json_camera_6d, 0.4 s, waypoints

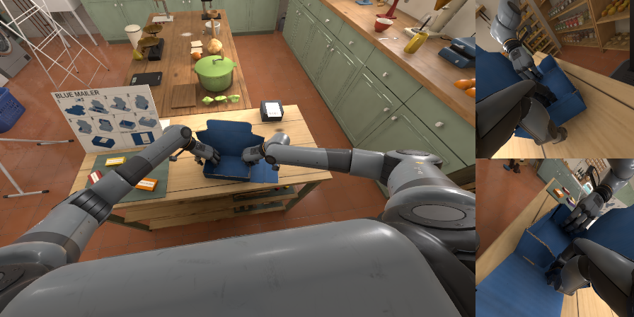R 59 27 795, 2 41 91, -99 -9 6, 0, tips 16 36 123, 24 48 124, 6 49 124, -13 50 120. L -146 26 777, 0 52 85, -100 -6 4, 50, tips 17 -15 124, 27 -81 125, 6 -82 124, -16 -81 121. Head -8 59. Camera 1493, 0 -52 -85
{"right": {"position": [0.059, 0.027, 0.795], "rotation": [-0.109, 0.908, -0.404, -0.994, -0.093, 0.059], "gripper": 0.000, "thumb": [0.016, 0.036, 0.123], "index": [0.024, 0.048, 0.124], "middle": [0.006, 0.049, 0.124], "ring": [-0.013, 0.050, 0.120]}, "left": {"position": [-0.146, 0.026, 0.777], "rotation": [-0.066, 0.853, -0.518, -0.998, -0.055, 0.037], "gripper": 0.050, "thumb": [0.017, -0.015, 0.124], "index": [0.027, -0.081, 0.125], "middle": [0.006, -0.082, 0.124], "ring": [-0.016, -0.081, 0.121]}, "head": [-0.140, 1.027]}

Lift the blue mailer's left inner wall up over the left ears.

{"right": {"position": [0.061, 0.033, 0.805], "rotation": [-0.115, 0.906, -0.406, -0.993, -0.096, 0.066], "gripper": 0.000, "thumb": [0.023, 0.074, 0.102], "index": [0.022, 0.027, 0.112], "middle": [0.006, 0.039, 0.117], "ring": [-0.013, 0.049, 0.119]}, "left": {"position": [-0.146, 0.036, 0.765], "rotation": [0.057, 0.897, -0.437, -0.996, 0.020, -0.091], "gripper": 0.046, "thumb": [0.017, -0.015, 0.124], "index": [0.027, -0.077, 0.125], "middle": [0.006, -0.078, 0.124], "ring": [-0.016, -0.080, 0.121]}, "head": [-0.140, 1.027]}
